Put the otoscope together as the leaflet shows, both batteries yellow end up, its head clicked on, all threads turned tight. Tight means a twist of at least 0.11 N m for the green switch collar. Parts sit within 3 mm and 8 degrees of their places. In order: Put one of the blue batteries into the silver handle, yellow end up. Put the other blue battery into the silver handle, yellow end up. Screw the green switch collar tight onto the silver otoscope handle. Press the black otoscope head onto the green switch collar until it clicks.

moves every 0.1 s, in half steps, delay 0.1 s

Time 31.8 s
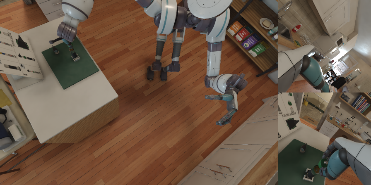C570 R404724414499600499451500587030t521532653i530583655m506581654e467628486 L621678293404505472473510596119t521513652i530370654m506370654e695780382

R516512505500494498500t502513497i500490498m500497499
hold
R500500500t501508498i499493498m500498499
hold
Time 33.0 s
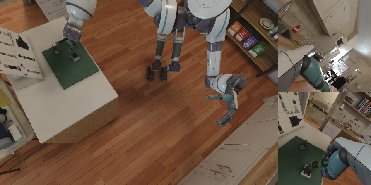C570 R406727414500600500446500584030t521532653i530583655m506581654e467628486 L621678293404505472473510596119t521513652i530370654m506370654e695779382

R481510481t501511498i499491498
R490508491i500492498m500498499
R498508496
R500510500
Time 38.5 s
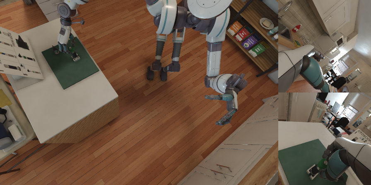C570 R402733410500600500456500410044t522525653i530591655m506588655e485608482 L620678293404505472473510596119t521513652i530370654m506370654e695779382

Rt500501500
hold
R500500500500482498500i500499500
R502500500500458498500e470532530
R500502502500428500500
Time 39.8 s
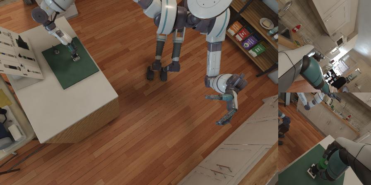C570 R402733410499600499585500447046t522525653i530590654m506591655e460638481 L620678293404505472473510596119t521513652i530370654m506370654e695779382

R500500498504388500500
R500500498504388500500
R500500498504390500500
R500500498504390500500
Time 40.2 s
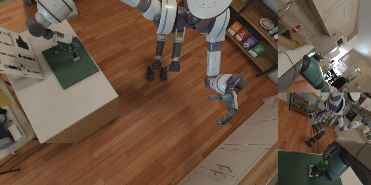C570 R402733410500600499597500524046t522525653i530590654m506591655e454646470 L620678293404505472473510596119t521513652i530370654m506370654e695779382

R502500498502388502500
R502498496502388502500e523458491
R502496498502388502500
R502496498502388502500
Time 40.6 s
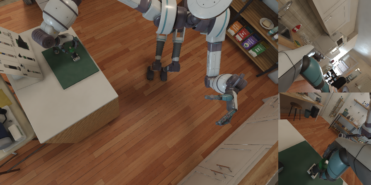C570 R401733410501600499551501586046t522525653i530590654m506591655e456643466 L620678293404505472473510596119t521513652i530370654m506370654e695779382

R502500500502388504500
R502500500500388504500
R504498500500390502500
R504496500500390502500
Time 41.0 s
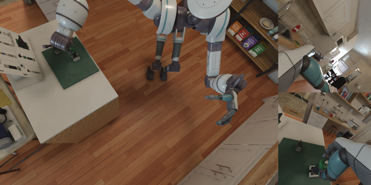C570 R402733409501600500473500596046t522525653i530590654m506591655e461633473 L620678293404505472473510596119t521513652i530370654m506370654e695780382

R502498500500388502500
R502498502498388502500
R504500502498388502500
R504500502498402502500
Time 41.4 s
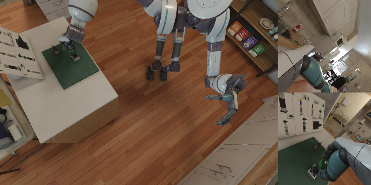C570 R402733409501600501412500548046t522525653i530590654m506591655e468627491 L621678293404505472473510596119t521513652i530370654m506370654e695780382

R502500502498422502500e521512583
R500500502498452500500
R502500500498480500500
hold
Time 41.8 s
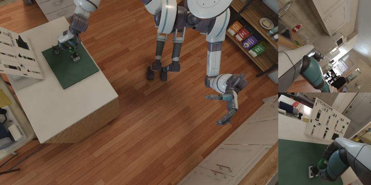C570 R403733409500600501400500493046t522525653i530590654m506591655e473628506 L621678293404505472473510596119t521513652i530370654m506370654e695780382

hold
Rt500501500m500499500
Rt500504500i500496500m500495500
Rt500505500m500494500
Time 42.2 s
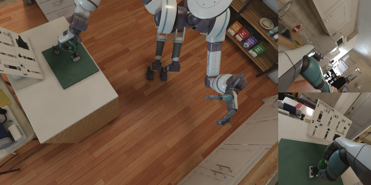C570 R403733409500600500400500492045t522525653i530590654m506591655e473628507 L621678293404505472473510596119t521513652i530370654m506370654e695780382

Ri500496500m500494500
Rt499504500i500496500m500495499
Rt499504500i500496500
Rt500504500i500495500
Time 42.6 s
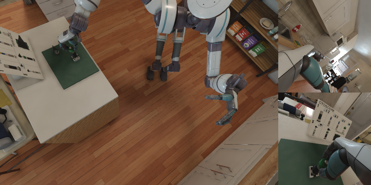C570 R403733409500600500400500492035t522530653i530586655m506584655e473628507 L620678293404505472473510596119t521513652i530370654m506370654e695779382

Rt501507498i500496499m500497499
Rt502519495i499489497m500493498
Rt503527492i499483495m500491497
Rt502523493i499484495
R500498500500518500500t502523494
R498498498500542500500t502521494i500485496
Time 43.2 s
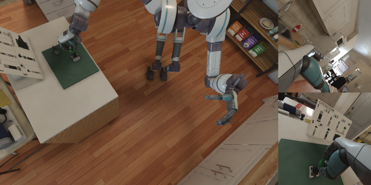C570 R403733409500600500400500493029t522533653i530584654m506582654e473628507 L620678293404505472473510596119t521513652i530370654m506370654e695779382

R498500498500570500500t502520495i500486497
R500500496500594500500t502519495i500487497m500493498e471500412
R500500498500608500500t501518496i499488497
R498500498502612498500t501516496i499489497m500494498
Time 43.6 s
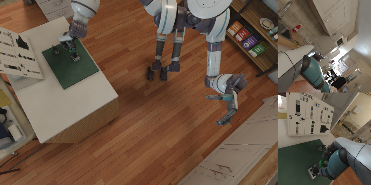C570 R402733409500600499411500546029t521533653i530583655m506582654e470627495 L621678293404505472473510596119t521513652i530370654m506370654e695779382

R498500500502612498500t501515496i499490497
R500500498502612498500t502514497i500491498m501495499
R500500498502610498500t502513497
R500500500502610498500i500492498e466552440
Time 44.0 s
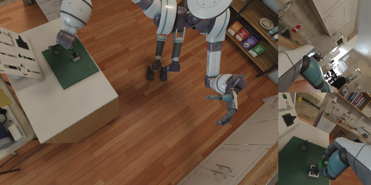C570 R402733409499600499472501596030t521532653i530583655m506582654e463632476 L620678293404505472473510596119t521513652i530370654m506370654e695779382

R500500500500612498500t501512497
R498502502500612498500
R498500502498612496500i499493498
R498500500498610498500
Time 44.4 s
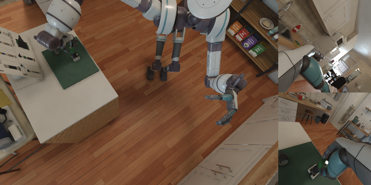C570 R402733410499600500549500587030t521532653i530583655m506582655e457641466 L620678293404505472473510596119t521513652i530370654m506370654e695780382

R500500500498610498500i500492498
R500500500498612498500t502513497
R500500502498612498500t502514497i500491498m500495498
R498500502498612498500
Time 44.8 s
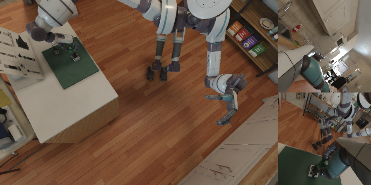C570 R402733410499600501597500525030t521532653i530583654m506582655e454646467 L620678293404505472473510596119t521513652i530370654m506370654e695780382

R498500502496612500500
R500500502496612500500
R502500502496612500500
R500500502496612500500
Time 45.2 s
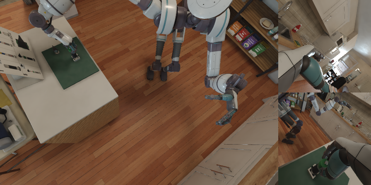C570 R402733410500600501586501448030t522532653i530583654m506582654e458639478 L621678293404505472473510596119t521513652i530370654m506370654e695780382

R500498502496612500500
R500498502498612500500
R500498502498612502500
R502498502498612502500
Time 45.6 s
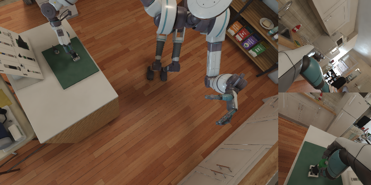C570 R402733410501600501522501403030t522532653i530583654m506582654e470624487 L620678293404505472473510596119t521513652i530370654m506370654e695780382

R502498502498598502500
R500498502498578502500
R500498502498548504500
R500498502
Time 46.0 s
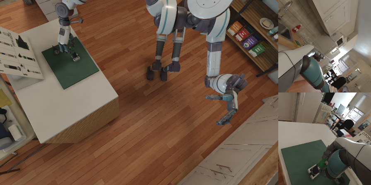C570 R402733410501600500460501409030t522532653i530583654m506582654e483610483 L621678293404505472473510596119t521513652i530370654m506370654e695780382

R500498502500504502500
hold
hold
Rt500511498i499493498m500496499
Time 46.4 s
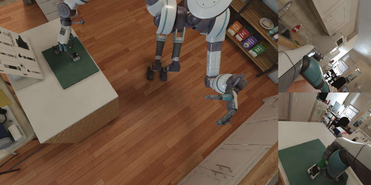C570 R402733410500600500456500410030t522532653i530583654m506582654e485608482 L620678293404505472473510596119t521513652i530370654m506370654e695780382

Rt500504500i500498500m500499500
Rt500499500i500501500m500501500
hold
Ri500501500m500501500
Rt500499500i500501500m500501500
Rt500497500i500503500m500503500
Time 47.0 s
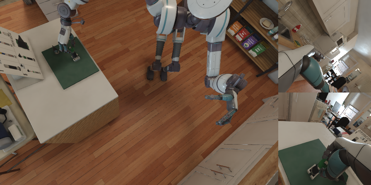C570 R402733410500600500456500410034t522530653i530585655m506583655e485608482 L620678293404505472473510596119t521513652i530370654m506370654e695780382

Rt500494500i500507500m500507500
Rt500495500
Rt500498500i500503500
hold
